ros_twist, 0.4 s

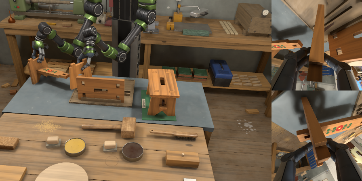R 624 -419 1019, 59 25 -76, 9 92 37, 12, tips 0 -17 144, 12 11 146, -12 13 146. L 675 -51 1067, 46 -30 -84, 52 85 -2, 11, tips 0 14 144, 12 -14 147, -12 -14 147. Base. Camera 1951 661 1882, -80 -21 -57, -28 96 4

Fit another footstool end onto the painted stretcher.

right_twist: {linear: {x: 0.000, y: 0.000, z: 0.000}, angular: {x: 0.00, y: 0.00, z: 0.00}}
right_gripper: {position: 0.001}
right_thumb: {thumb_x: 0.000, thumb_y: 0.000, thumb_z: 0.000}
right_index: {index_x: 0.000, index_y: 0.000, index_z: 0.000}
right_middle: {middle_x: 0.000, middle_y: 0.000, middle_z: 0.000}
left_twist: {linear: {x: 0.000, y: -0.133, z: -0.057}, angular: {x: 0.07, y: -0.10, z: 0.52}}
left_gripper: {position: 0.000}
left_thumb: {thumb_x: 0.000, thumb_y: 0.000, thumb_z: 0.000}
left_index: {index_x: 0.000, index_y: 0.000, index_z: 0.000}
left_middle: {middle_x: 0.000, middle_y: 0.000, middle_z: 0.000}
cmd_vel: {linear: {x: 0.000, y: 0.000}, angular: {z: 0.000}}
